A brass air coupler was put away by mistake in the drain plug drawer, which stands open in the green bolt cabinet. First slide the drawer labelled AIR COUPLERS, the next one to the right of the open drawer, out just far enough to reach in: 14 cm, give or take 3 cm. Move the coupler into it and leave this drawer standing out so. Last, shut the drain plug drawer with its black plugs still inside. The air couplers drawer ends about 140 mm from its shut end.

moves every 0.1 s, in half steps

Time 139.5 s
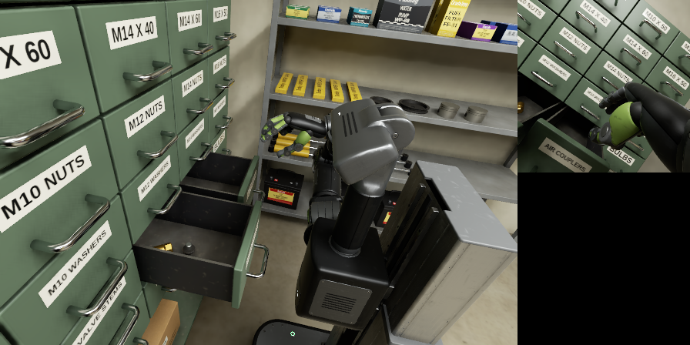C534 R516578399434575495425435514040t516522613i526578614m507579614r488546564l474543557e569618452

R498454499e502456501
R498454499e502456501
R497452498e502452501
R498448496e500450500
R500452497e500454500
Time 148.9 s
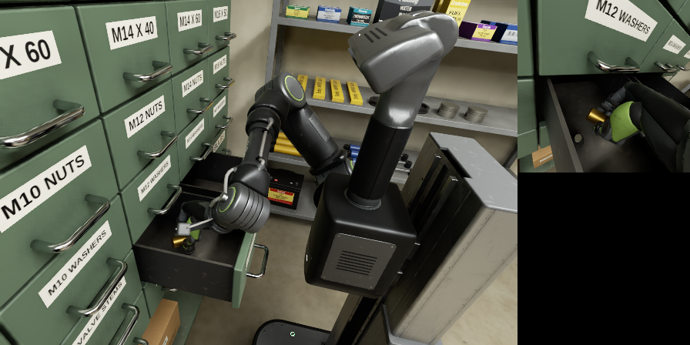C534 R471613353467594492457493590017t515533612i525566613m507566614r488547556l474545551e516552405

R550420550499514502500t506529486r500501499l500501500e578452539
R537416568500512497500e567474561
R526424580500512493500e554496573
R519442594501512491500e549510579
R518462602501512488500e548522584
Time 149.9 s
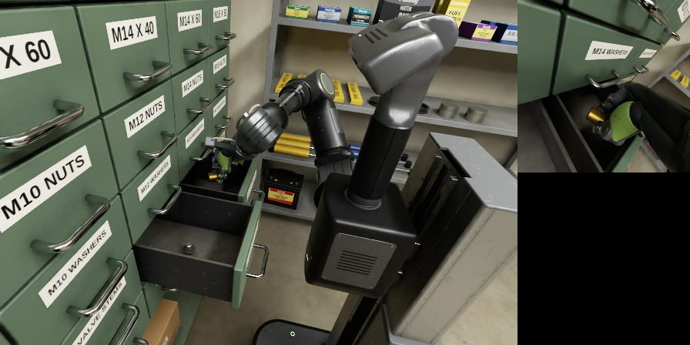C534 R483602394477597496473498596017t516533612i525566613m507566614r488548555l474546551e542556436

R488576548500508490500t506528487
R480578538500508493500
R477576533500506493500
R474568526502506494500
R474562523502504494500e477522505
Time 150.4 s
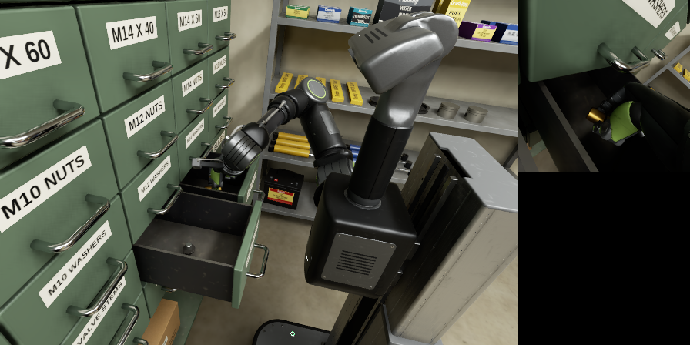C534 R478620403483599497479500598017t517533613i525566613m507566613r488548555l474546551e539563441

R478546516501504496500
R486532512
R494516505
hold
hold
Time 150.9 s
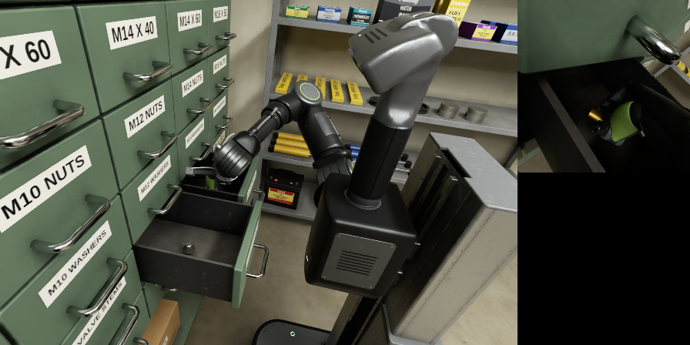C534 R476626406485599497480500598017t517533613i525566613m507566613r488548555l474546551e536566441

hold
Rt504522491i499488497m499489496
Rt501508498i500496499m499496499
Rt500499500i500501500m500501500
Rt500499500i500501500m500501500
Rt500499500i500502501m501502500
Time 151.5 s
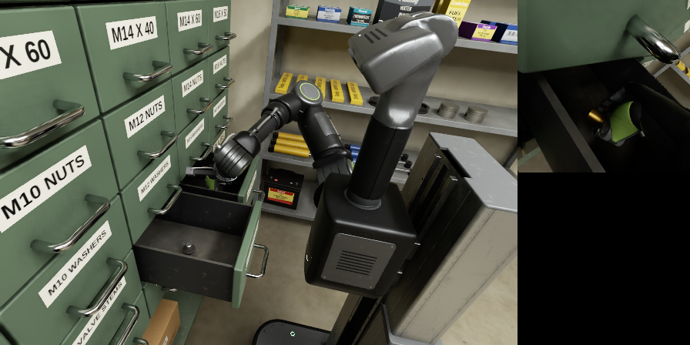C534 R476626406485599497480500598021t517530613i525568613m507568614r488548555l474546551e536566441

Rt500498500i500502501m500502500
Rt500495500i500505501m500506500r500500501l500500501
Rt500494500i500506500m500507500r500500503l500499503
Rm500506500r500499505
Rr500499503l500499504
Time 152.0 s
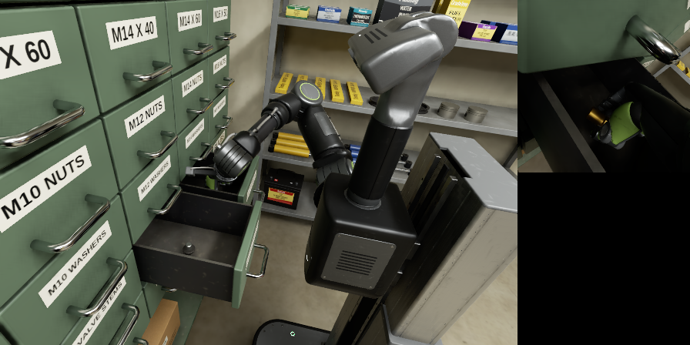C534 R476626406485599497480500598032t516525613i525572614m507575614r488547559l474545554e536566441

Ri500504500r500498503
Rr500499504l500499504
R502496497
R509482491501498498500
R518464486501494496500
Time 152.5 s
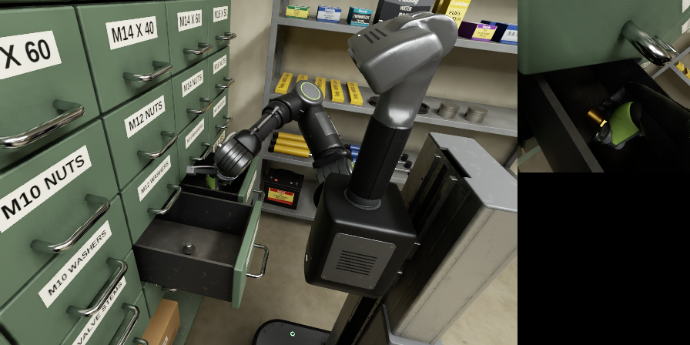C534 R477624405485599497480500598034t516524613i525573614m507576614r488546563l474544558e537566441

R529446477501490496500
R537432472500488493500
R537426470500488493500
R532424466500488493500e514478490
R530422458500488490500e506474482
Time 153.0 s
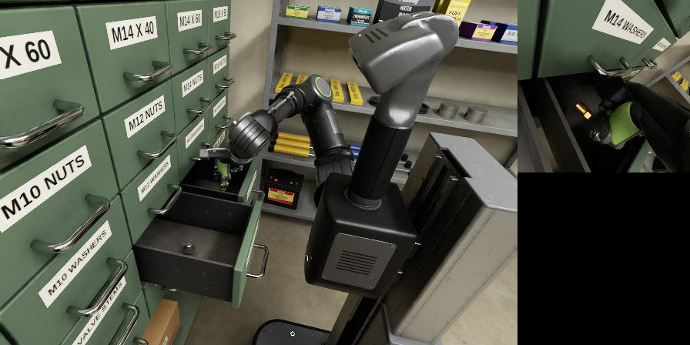C534 R485608398490599496470501595034t516524613i525573614m507576614r488546563l474544558e542561440

R534420448499488487500e501468474
R541428436499488484500
R550442423499486484500
R558458411498486482500
R564470403498486482500
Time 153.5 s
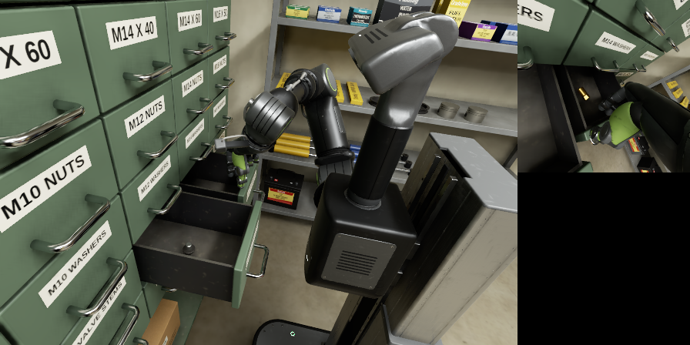C534 R497594381504600494460507592034t516524613i525573614m507576614r488546563l474544558e541551431

R566482397498486482500e484462437
R567492396498486482500e482466433
R566502397498486482500e480470429
R563508398497486483500e482472426
R555518402497488483500
